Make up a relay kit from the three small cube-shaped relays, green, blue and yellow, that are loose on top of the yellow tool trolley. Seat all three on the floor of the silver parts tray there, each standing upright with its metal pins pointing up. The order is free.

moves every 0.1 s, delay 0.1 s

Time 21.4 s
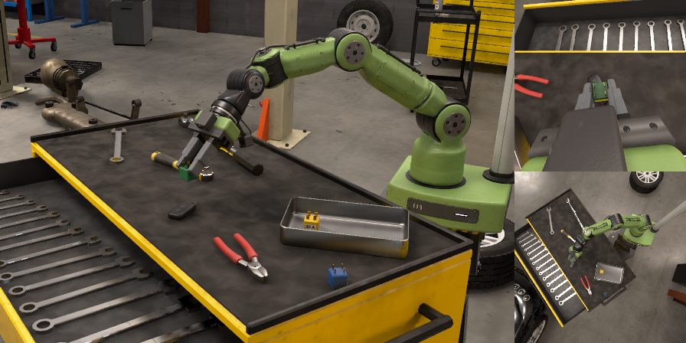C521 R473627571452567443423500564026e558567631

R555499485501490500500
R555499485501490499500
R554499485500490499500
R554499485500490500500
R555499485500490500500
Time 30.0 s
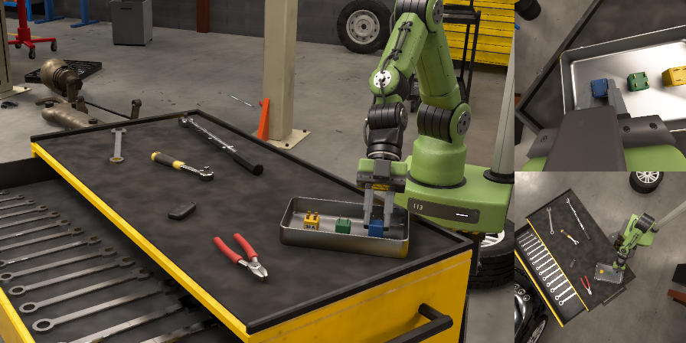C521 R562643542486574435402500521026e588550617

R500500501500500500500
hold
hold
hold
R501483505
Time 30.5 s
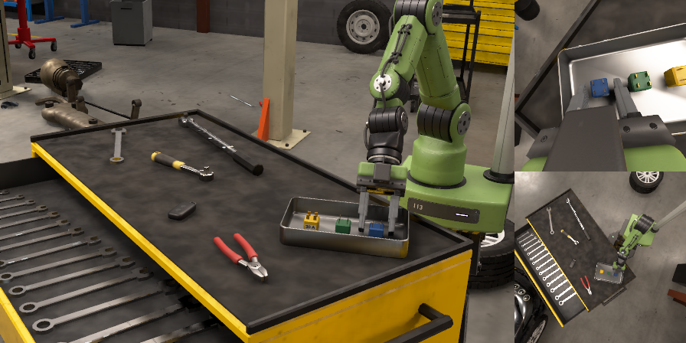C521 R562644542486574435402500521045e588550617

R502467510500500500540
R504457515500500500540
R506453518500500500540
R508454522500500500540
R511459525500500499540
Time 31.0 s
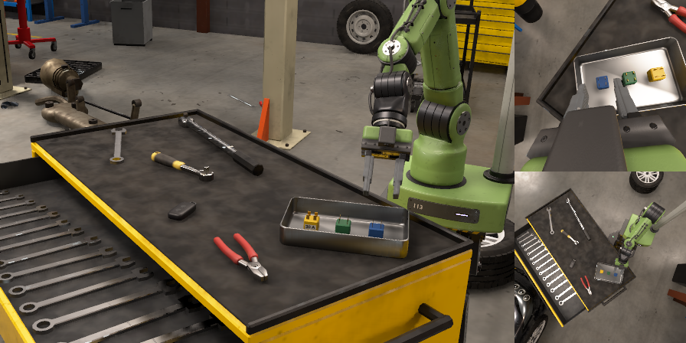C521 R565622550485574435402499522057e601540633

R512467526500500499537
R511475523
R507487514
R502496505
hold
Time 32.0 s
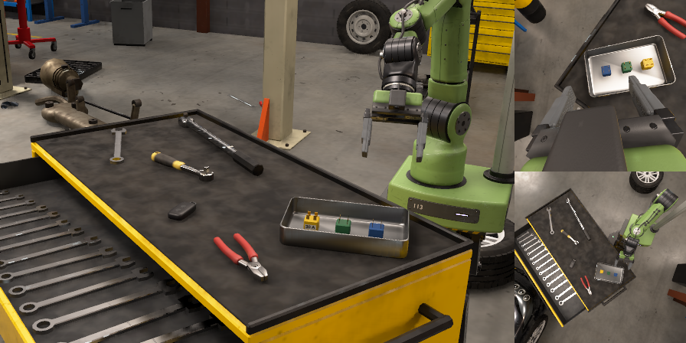C521 R569612559486574435402500522094e611537643

hold
hold
hold
hold
hold
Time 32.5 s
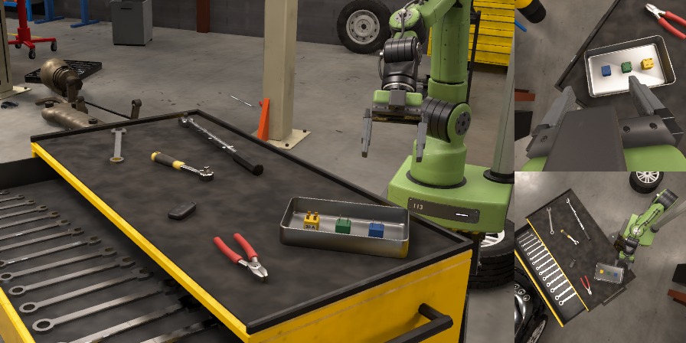C521 R569612559486575435402500522094e611537643

done
